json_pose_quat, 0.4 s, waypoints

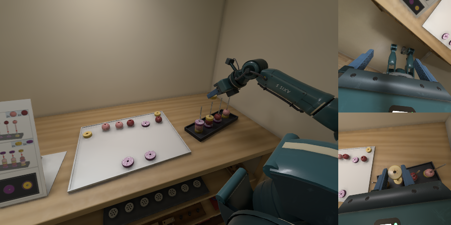R 419 -608 183, 70 -9 -70, -13 -99 0, 36. L 376 181 323, 0 0 -100, 0 -100 0, 110. Base. Head -41 31. Camera 97 -59 447, 65 -56 -51, -66 -76 0
{"right": {"position": [0.419, -0.608, 0.183], "rotation": [0.025, 0.921, -0.061, 0.384], "gripper": 0.036}, "left": {"position": [0.376, 0.181, 0.323], "rotation": [0.000, 1.000, 0.001, 0.000], "gripper": 0.110}, "base": [0.000, 0.000, 0.000], "head": [-0.715, 0.540]}

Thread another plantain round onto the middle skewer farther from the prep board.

{"right": {"position": [0.369, -0.671, 0.178], "rotation": [0.028, 0.921, -0.066, 0.383], "gripper": 0.028}, "left": {"position": [0.375, 0.181, 0.323]}, "head": [-0.714, 0.540]}
